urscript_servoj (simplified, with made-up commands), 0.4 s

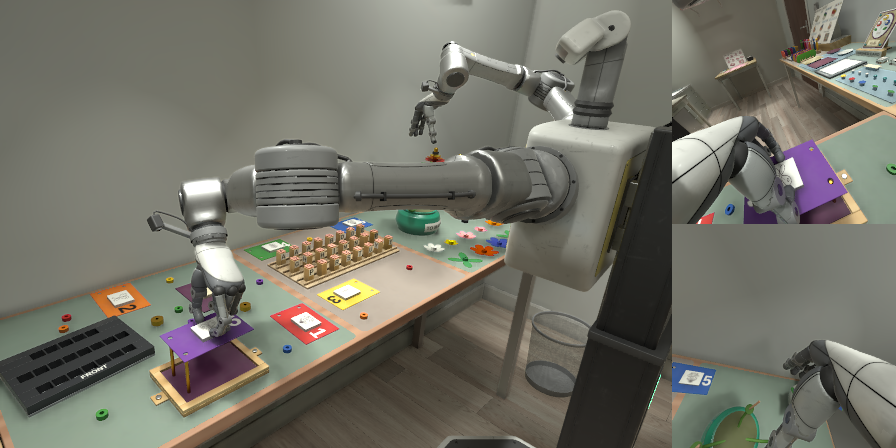R joints 85 77 -59 107 -109 95 -105, 602 -304 318, 1 0 -100, 87 -49 0, 104, tips 9 -10 133, 25 112 135, 7 113 135, -11 113 131. L joints 54 90 -69 105 97 -110 -149, 426 612 102, 1 25 -97, 100 -2 0, 23, tips 15 -23 122, 18 -75 124, 7 -48 68, -11 -46 60. Torso joints 675. Base. Camera -181 966 569, 62 -69 -36, -73 -68 5
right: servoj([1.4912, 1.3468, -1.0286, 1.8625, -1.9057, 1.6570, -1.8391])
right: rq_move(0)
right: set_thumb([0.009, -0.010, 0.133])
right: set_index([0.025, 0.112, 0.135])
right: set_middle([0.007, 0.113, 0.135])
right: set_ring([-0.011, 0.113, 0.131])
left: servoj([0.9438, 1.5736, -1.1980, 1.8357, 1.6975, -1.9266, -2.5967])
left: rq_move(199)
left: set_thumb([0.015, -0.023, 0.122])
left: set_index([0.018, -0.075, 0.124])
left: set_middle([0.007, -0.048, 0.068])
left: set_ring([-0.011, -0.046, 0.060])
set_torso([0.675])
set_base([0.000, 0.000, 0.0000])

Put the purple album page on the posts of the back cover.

left: servoj([0.9371, 1.5668, -1.2009, 1.8316, 1.6915, -1.9183, -2.5973])
left: rq_move(237)
left: set_thumb([0.016, -0.033, 0.120])
left: set_index([0.019, -0.065, 0.121])
left: set_ring([-0.011, -0.046, 0.061])
